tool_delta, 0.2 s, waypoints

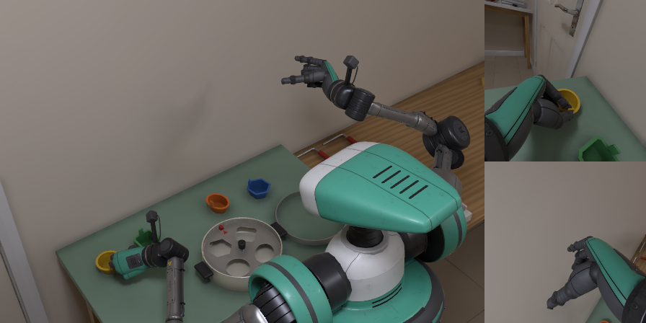R 111 922 1444, -94 8 33, 34 3 94, 72, tips 15 -12 123, 15 106 124, 6 44 75, -10 40 66, -21 39 60. L -366 1387 1239, -36 64 68, 88 0 47, 0, tips 15 -36 124, 17 -50 125, 6 -44 73, -10 -40 65, -21 -39 59. Base. Camera 2286, -1 65 76, 100 2 0

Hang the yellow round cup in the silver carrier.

R500500500500500500499t500500500i500500500m500499500r500500500l500500500 L511506493494500505501t502487496i501506497m500500497r500500498l501500497 B500500500
